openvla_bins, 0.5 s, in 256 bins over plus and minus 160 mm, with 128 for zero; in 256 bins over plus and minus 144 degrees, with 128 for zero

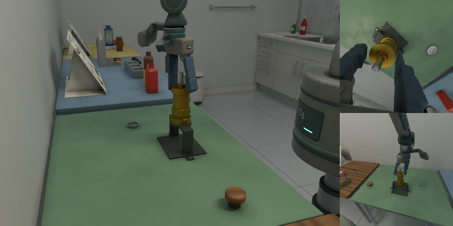R 13 -84 902, 0 93 36, -67 -27 69, 67. Base. Camera 443, 0 -93 -36

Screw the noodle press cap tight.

123 137 104 128 78 109 191 128 128 128
